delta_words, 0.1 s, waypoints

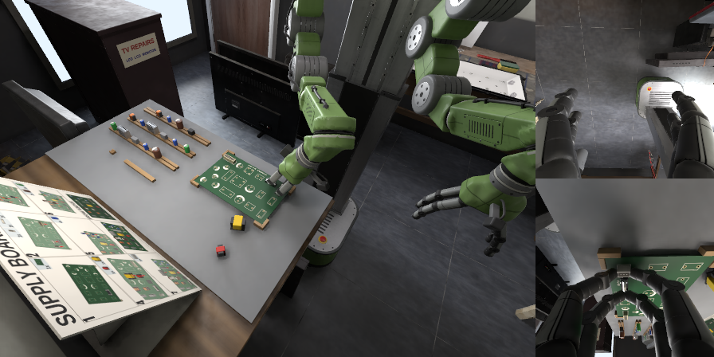R 58 531 438, -35 91 24, -56 0 -83, 14, tips 19 -16 146, 18 14 146, -18 6 146, -18 -6 146. L 438 462 273, 0 100 0, -82 0 57, 126, tips 18 74 147, 18 -74 147, -18 -74 147, -18 74 147. Base. Camera 579, 4 76 65, 100 -5 0

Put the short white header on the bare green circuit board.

R right 0 open 1t500500500i500500500m500500500r500500500 L right 0 tipaway 0 B500501500
